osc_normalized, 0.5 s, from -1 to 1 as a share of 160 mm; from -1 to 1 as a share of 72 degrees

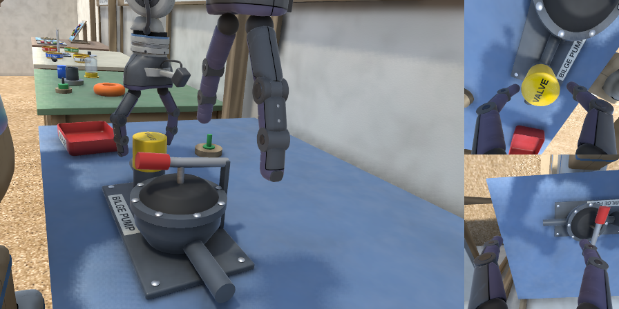R 334 -227 221, 0 0 -100, 0 100 0, 126, tips 0 -74 146, 0 74 147. L 318 80 107, -1 0 -100, -87 -50 1, 80, tips 0 51 146, 0 -45 147. Base. Camera 210 -495 305, 40 85 -34, 91 -39 10

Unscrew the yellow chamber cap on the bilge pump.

[0.000, 0.000, 0.000, 0.000, 0.000, 0.000, -1.00, 0.000, 0.000, 0.000, 0.000, 0.000, 0.000, 0.001, -0.002, -0.003, 0.000, 0.000, 0.000, -0.13, 0.000, -0.031, -0.006, 0.000, 0.017, -0.001, 0.000, 0.000, 0.000]
